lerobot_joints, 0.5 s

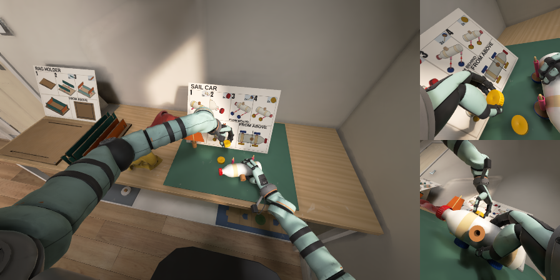R joints 14 18 -32 83 -4 13 31, 505 -47 50, 57 60 -57, 60 17 78, 46, tips 12 11 104, 20 70 106, 4 69 105. L joints 62 31 -57 71 75 -58 38, 594 45 106, -10 -15 -98, -87 49 2, 29, tips 12 -17 104, 21 -58 105, 5 -59 105. Torso joints 267. Base. Head 11 42. Camera 127 16 642, 65 15 -74, 20 -98 -2
{"right_j1.pos": 13.6, "right_j2.pos": 18.4, "right_j3.pos": -31.7, "right_j4.pos": 83.2, "right_j5.pos": -3.6, "right_j6.pos": 13.5, "right_j7.pos": 31.1, "right_grip.pos": 57, "right_thumb_x.pos": 12.2, "right_thumb_y.pos": 11.3, "right_thumb_z.pos": 104.4, "right_index_x.pos": 20.0, "right_index_y.pos": 70.4, "right_index_z.pos": 105.5, "right_middle_x.pos": 4.5, "right_middle_y.pos": 69.4, "right_middle_z.pos": 105.5, "left_j1.pos": 62.3, "left_j2.pos": 31.0, "left_j3.pos": -56.8, "left_j4.pos": 71.5, "left_j5.pos": 75.4, "left_j6.pos": -58.1, "left_j7.pos": 37.9, "left_grip.pos": 36, "left_thumb_x.pos": 12.3, "left_thumb_y.pos": -16.8, "left_thumb_z.pos": 104.4, "left_index_x.pos": 20.8, "left_index_y.pos": -58.2, "left_index_z.pos": 105.0, "left_middle_x.pos": 4.5, "left_middle_y.pos": -58.6, "left_middle_z.pos": 104.7, "t1.pos": 266.5, "forward.pos": 0.0, "left.pos": 0.0, "turn_left.pos": 0.0, "pan.pos": 11.4, "tilt.pos": 42.4}

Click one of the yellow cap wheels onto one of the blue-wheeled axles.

{"right_j1.pos": 13.6, "right_j2.pos": 18.4, "right_j3.pos": -31.7, "right_j4.pos": 83.2, "right_j5.pos": -3.5, "right_j6.pos": 13.4, "right_j7.pos": 31.2, "right_grip.pos": 39, "right_thumb_x.pos": 16.3, "right_thumb_y.pos": 48.4, "right_thumb_z.pos": 92.3, "right_index_x.pos": 18.4, "right_index_y.pos": 50.1, "right_index_z.pos": 102.2, "right_middle_x.pos": 3.7, "right_middle_y.pos": 51.4, "right_middle_z.pos": 101.0, "left_j1.pos": 64.7, "left_j2.pos": 25.8, "left_j3.pos": -59.2, "left_j4.pos": 78.4, "left_j5.pos": 59.6, "left_j6.pos": -75.0, "left_j7.pos": 77.8, "left_grip.pos": 17, "left_thumb_x.pos": 16.3, "left_thumb_y.pos": -51.5, "left_thumb_z.pos": 90.5, "left_index_x.pos": 18.3, "left_index_y.pos": -40.2, "left_index_z.pos": 99.1, "left_middle_x.pos": 4.4, "left_middle_y.pos": -41.6, "left_middle_z.pos": 97.9, "t1.pos": 266.5, "forward.pos": 0.0, "left.pos": 0.0, "turn_left.pos": 0.0, "pan.pos": 11.3, "tilt.pos": 42.4}
